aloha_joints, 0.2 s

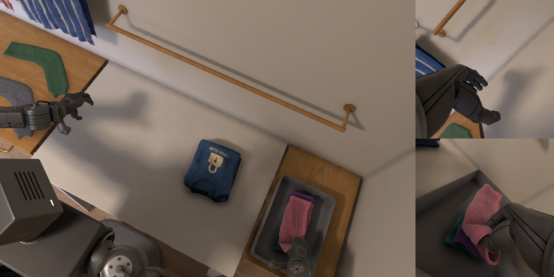R joints 98 101 -127 78 133 -27 -53, 370 -635 863, 9 0 -100, 100 0 9, 4, tips 8 34 103, 14 49 105, 4 52 105, -11 48 103, -23 47 92. L joints 45 78 -58 141 28 -63 68, 450 239 982, 26 -2 -97, -96 8 -26, 53, tips 13 -7 105, 18 -72 106, 3 -72 106, -11 -72 102, -22 -72 93. Torso joints 731. Base. Camera 94 -347 1999, 41 12 -90, 44 -90 8
[0.785, 1.353, -1.007, 2.460, 0.491, -1.105, 1.189, 0.65, 0.013, -0.007, 0.105, 0.018, -0.072, 0.106, 0.003, -0.072, 0.106, -0.011, -0.072, 0.102, -0.022, -0.072, 0.093, 1.705, 1.770, -2.212, 1.361, 2.319, -0.465, -0.929, 0.05, 0.008, 0.034, 0.103, 0.014, 0.049, 0.105, 0.004, 0.052, 0.105, -0.011, 0.048, 0.103, -0.023, 0.047, 0.092, 0.731, 0.000, 0.000, 0.000]

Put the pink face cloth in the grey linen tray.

[0.786, 1.353, -1.007, 2.460, 0.491, -1.105, 1.189, 0.66, 0.013, -0.007, 0.105, 0.018, -0.071, 0.106, 0.003, -0.072, 0.106, -0.011, -0.072, 0.102, -0.023, -0.075, 0.091, 1.703, 1.763, -2.216, 1.355, 2.321, -0.468, -0.926, 0.00, 0.016, 0.061, 0.088, 0.017, 0.033, 0.098, 0.003, 0.043, 0.102, -0.011, 0.045, 0.102, -0.023, 0.047, 0.092, 0.731, 0.000, 0.000, 0.000]
